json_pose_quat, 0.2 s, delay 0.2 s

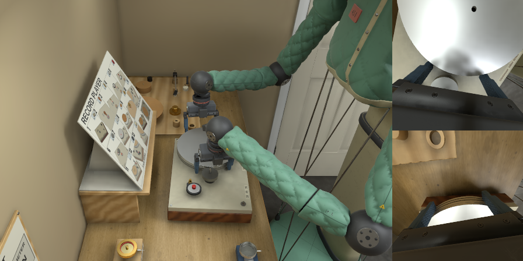R 598 -167 911, -1 18 -98, -100 -3 0, 110. L 593 59 912, 0 -18 -98, -100 -2 0, 110. Base. Camera 826 932 1790, -15 -77 -62, -99 16 4
{"right": {"position": [0.598, -0.167, 0.911], "rotation": [0.062, -0.713, 0.695, 0.066], "gripper": 0.110}, "left": {"position": [0.593, 0.059, 0.912], "rotation": [0.063, 0.712, -0.696, 0.062], "gripper": 0.110}, "base": [0.000, 0.000, 0.000]}

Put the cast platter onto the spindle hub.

{"right": {"position": [0.598, -0.158, 0.923], "rotation": [0.072, -0.712, 0.694, 0.073]}, "left": {"position": [0.592, 0.050, 0.924], "rotation": [0.073, 0.710, -0.697, 0.072]}}
